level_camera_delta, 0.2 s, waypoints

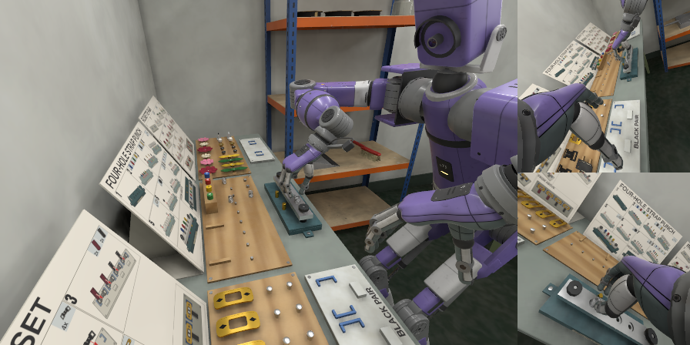R 96 397 663, -4 100 1, -97 -4 -22, 20, tips 15 29 124, 24 65 125, 6 64 125, -10 40 65. L 227 292 294, 0 100 1, 75 1 -66, 96, tips 15 12 123, 21 -106 124, 4 -106 125, -13 -107 122. Base. Camera 478, -1 45 89, 100 3 0

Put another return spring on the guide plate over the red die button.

R465486513500507499502t500500500i500500500m500500500r500500500 L500500500 B500500500
